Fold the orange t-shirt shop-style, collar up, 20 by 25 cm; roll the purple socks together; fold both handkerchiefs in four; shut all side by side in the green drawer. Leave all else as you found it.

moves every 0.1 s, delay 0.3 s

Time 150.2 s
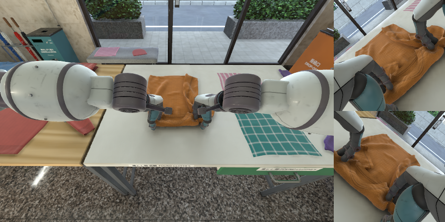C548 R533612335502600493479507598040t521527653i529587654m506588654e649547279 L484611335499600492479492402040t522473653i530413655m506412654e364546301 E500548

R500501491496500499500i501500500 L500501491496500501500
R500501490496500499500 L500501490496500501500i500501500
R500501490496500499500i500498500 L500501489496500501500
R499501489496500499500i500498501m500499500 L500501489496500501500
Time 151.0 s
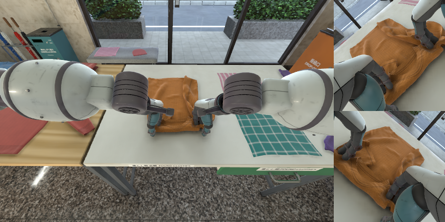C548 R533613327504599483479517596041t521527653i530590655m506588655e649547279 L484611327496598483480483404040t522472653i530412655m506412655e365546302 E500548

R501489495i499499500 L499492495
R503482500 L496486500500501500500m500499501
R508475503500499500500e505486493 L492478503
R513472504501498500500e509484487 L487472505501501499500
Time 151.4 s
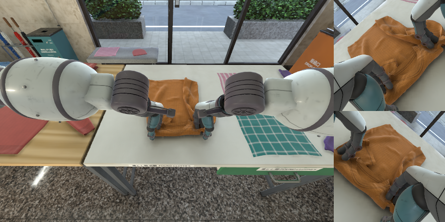C548 R533612323504598479480522596040t521527653i530588655m506588655e649546279 L484610323495597478480478405040t522472653i530412655m506413654e366544302 E500548

R521470508503497501500e515485476 L478470508503503499500
R529471511504497501500 L469471511504504499500
R537473513505496501500i501500500 L463473513505504499500
R540476515505496501500 L459477515505504499500e464491457
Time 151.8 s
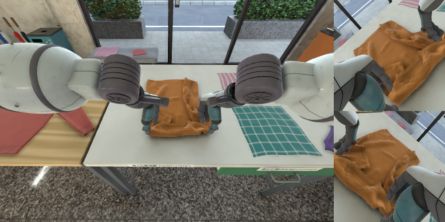C548 R538601324504598480477520595040t521527653i529588655m506588655e651540276 L480600324496598480478479405040t522472653i530412655m506412655e362540299 E500548

R542482516506496502500 L457482516505504498500e466494453
R541487516506496502500 L458487516505504498500e469497453
R534491513505496501500 L465491513505504499500
R526494510503497501500 L473494510504503499500
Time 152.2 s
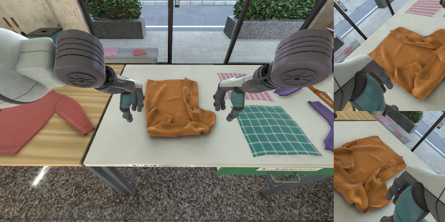C548 R553590331503599488472513595040t521527653i530588655m506588655e660537259 L464589331497599488472487405040t522472653i530412655m506412655e348535284 E500548

R518497507502498500500 L481497508502502499500
R512499505502499500500 L487499506501501500500
R506500502
L499501500
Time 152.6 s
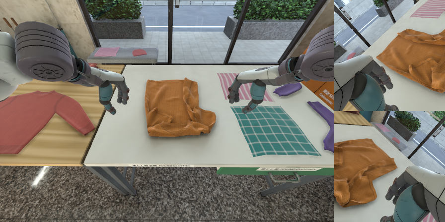C548 R567586336501600494466506594040t521527653i530588655m506588655e665537244 L450586336498600494467494406040t522472653i530412655m506412655e338535267 E500548

hold
L500500500
R499501500500499500500t500499500i500502500m500502500 L501500501500501500500t500499500i500502500m500502500
R494501500500496500500t500495500i500505500m500506500 L506501504500503500500t500496500i500505500m500505500
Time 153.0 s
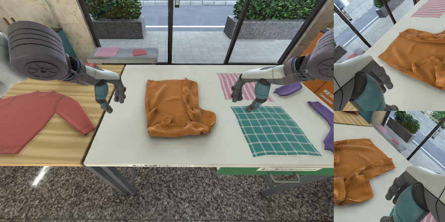C548 R569586337502600496466505594040t521527653i530588655m506588655e666537241 L447586337498600495466494406040t522472653i530412655m506412655e336535263 E500548

R487501499500493500500t500492500i500509500m500509500 L512502507500506499500
R481502499500489501500t500489500i500510500m500510500 L518503510501510499500t500496500
R476503498500486501500t500489500i500511500m500511500 L521504512501512499500t500495499i500504499m500502499
R474502498500485501500t500488500i500511500m500511500 L524504514500513499500t500501500i500500499m500501500
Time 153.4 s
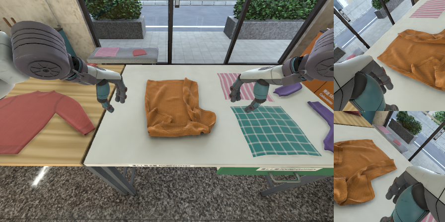C548 R567586337502600496462504592046t521525653i530591655m506591655e666537242 L449586338498600495463494407035t522470653i530415655m506415655e336535265 E500548

R473502497501484501500t500489500i500511500m500511500e494498518 L525504515500514499500t499500500i500501500m500501500e515500524
R473503498501484501500t500488500i500511500m500511500 L526504514501514499500t500495499i500503499m500502499e516499524
R473502498501484501500t500491500i500509500m500509500 L526503514501514499500t501489498i500507499m500504499e515500523
R473502497500484501500 L526504515501514499500t500501500i500499500m500499500
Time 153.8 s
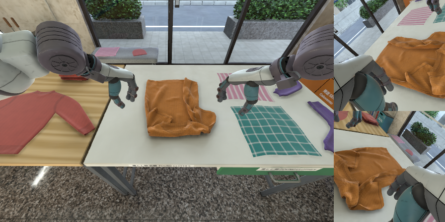C548 R557587336502600496444504583073t521511653i530605655m506605655e664538248 L458588343498600495447495415029t522467653i530418654m506417654e341536272 E500548

R473503497500484501500 L525505515501514499500i500495501
R473503498500484501500 L525504514501514499500
R472503498500484501500 L525503514501514499500
R472502497501484501500 L526504514501514499500t500501501
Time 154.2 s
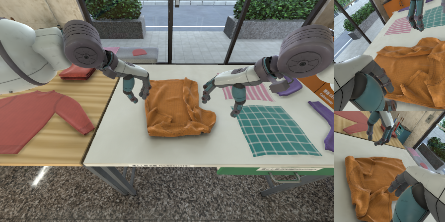C548 R545588334502600498426503567094t521501653i530615655m506615655e661537257 L470589350498600497430496429022t522463652i530421654m506419654e348536283 E500548

R473503497501484501500e487501524 L526505515501514498500e520503521
R473504497500484501500e487501524 L526506515501514498500
R472505498500484501500e483503527 L525506514501514499500
R472506498500484501500e482505527 L524509513500513499500
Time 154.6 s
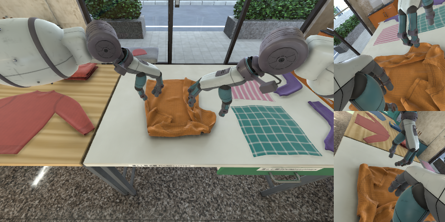C548 R533589333501600499412501547095t521500653i530615655m506616655e656539267 L481591356498600498417498445031t521468653i530417654m506417654e356538293 E500548

R472508498501484501500 L524509514501513499500
R472513498501484501500 L523513512501512499500
R473516498500485501500 L522516510501511499500
R478521499500489500500 L517521507500509499500
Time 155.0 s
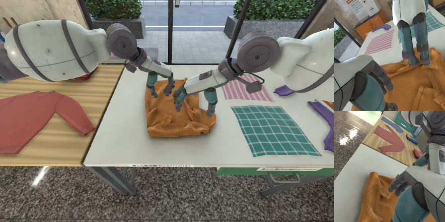C548 R521592332501600500403501524095t521500653i530615655m506616655e650540279 L491594362500600499407499463030t521468653i530417654m506417654e365541302 E500548

R484526499500493500500e486511515 L513526504500506499500
R488527499500496500500e492510509 L509525502501504499500
R490524500500497500500 L508523501501503499500
R492519500500497501500 L506517501501502499500
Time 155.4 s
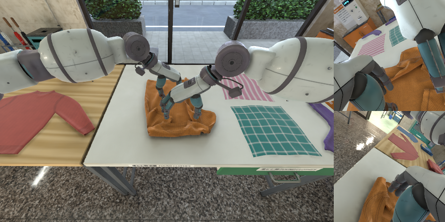C548 R511600332500600500400500505095t521500653i530615655m506616655e641545289 L500602366501600499403500478030t521468653i530417654m506417654e374546309 E500548

R494514500 L504515500500502500500e504505502
R497508500 L502507501
R500502500501500500500
hold
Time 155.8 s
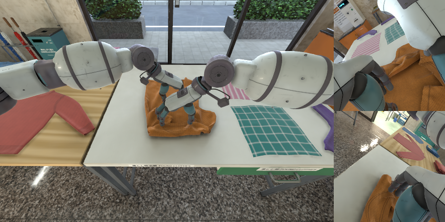C548 R507609332500600500400500500095t521500653i530615655m506616655e637549293 L503611367502600500402502482030t521468653i530417654m506417654e378552310 E500548

R500500500
L500500500
R500502500 L500501500
R500504500 L500504500
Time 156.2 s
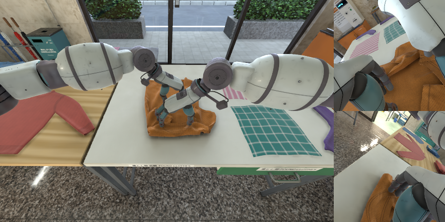C548 R506610332499600501400499500095t521500653i530615655m506616655e637550293 L503612367501600500402501483030t521468653i530417654m506417654e378552311 E500548

R500506500 L500506500
R500507500 L500506500
R500506500 L500505500
hold
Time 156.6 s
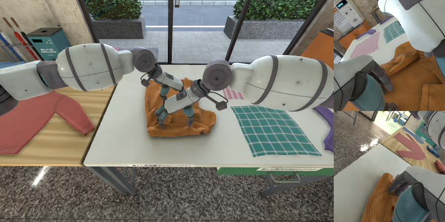C548 R506612332499600501400499500095t521500653i530615655m506616655e637551293 L503613367501600500402501483030t521468653i530417654m506417654e378553311 E500548

hold
Ri499500499
hold
Lt500499499
hold
